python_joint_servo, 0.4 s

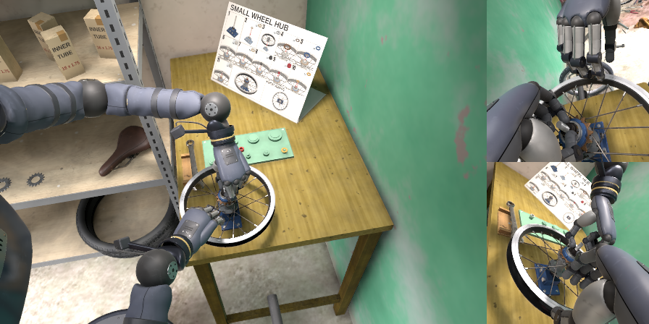R joints 28 11 -68 104 14 -48 20, 404 164 115, 18 29 -94, 50 79 34, 40, tips 15 20 124, 21 75 125, 4 74 126, -12 75 122, -27 77 109. L joints 29 50 -35 89 92 -73 -56, 475 260 111, -13 -6 -99, -27 96 -2, 5, tips 20 -33 106, 18 -59 108, 7 -45 62, -10 -42 56, -22 -42 51. Torso joints 777. Base. Camera 475 -289 897, 6 63 -77, 98 -17 -6
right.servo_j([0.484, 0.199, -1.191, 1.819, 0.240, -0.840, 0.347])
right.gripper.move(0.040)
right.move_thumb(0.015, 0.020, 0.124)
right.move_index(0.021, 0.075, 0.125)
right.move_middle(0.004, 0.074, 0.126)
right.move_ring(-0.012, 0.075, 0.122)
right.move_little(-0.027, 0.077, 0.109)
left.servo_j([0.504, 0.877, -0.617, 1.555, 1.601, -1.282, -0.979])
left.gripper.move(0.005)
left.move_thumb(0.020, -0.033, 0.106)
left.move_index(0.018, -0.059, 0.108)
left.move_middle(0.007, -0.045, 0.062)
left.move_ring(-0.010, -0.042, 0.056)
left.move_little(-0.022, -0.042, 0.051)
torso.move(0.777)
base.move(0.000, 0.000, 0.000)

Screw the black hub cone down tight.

right.servo_j([0.485, 0.198, -1.191, 1.819, 0.242, -0.841, 0.346])
right.move_thumb(0.015, 0.019, 0.124)
right.move_middle(0.004, 0.074, 0.125)
right.move_ring(-0.012, 0.074, 0.121)
left.servo_j([0.812, 0.666, -0.851, 1.224, 1.598, -1.810, -1.726])
left.gripper.move(0.000)
left.move_thumb(0.020, -0.047, 0.099)
left.move_index(0.021, -0.044, 0.099)
left.move_ring(-0.010, -0.044, 0.056)
